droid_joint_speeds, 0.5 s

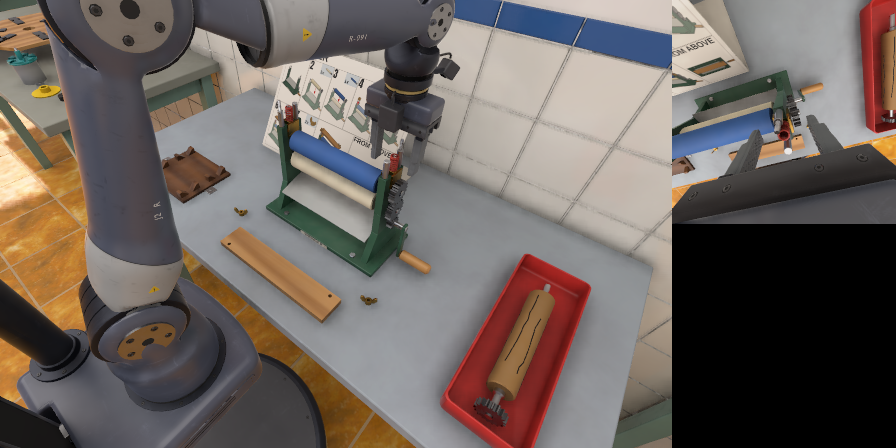R joints 16 23 72 0 84 -16, 492 -122 248, 0 0 -100, 0 -100 0, 65. Torso joints 393. Camera 42 -352 607, 54 43 -73, 63 -77 2

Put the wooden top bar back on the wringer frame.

[0.00, -0.01, -0.05, 0.00, 0.06, 0.00, 0.33, 0.000]
